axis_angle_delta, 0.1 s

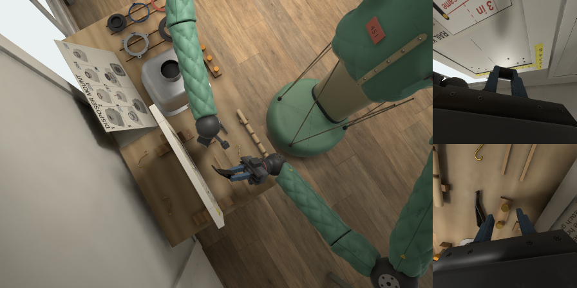R 690 -96 87, 0 0 -100, 87 50 -1, 48. L 707 92 266, 84 -24 49, -10 82 56, 25. Base. Camera 769 112 1261, -7 -14 -99, -86 51 -1

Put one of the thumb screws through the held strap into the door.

right position: 0.0 -0.1 -0.7; rotation: 0.90 -0.43 0.00 0.5; gripper: 3.2
left gripper: 0.0
base: 0.0 0.0 0.0
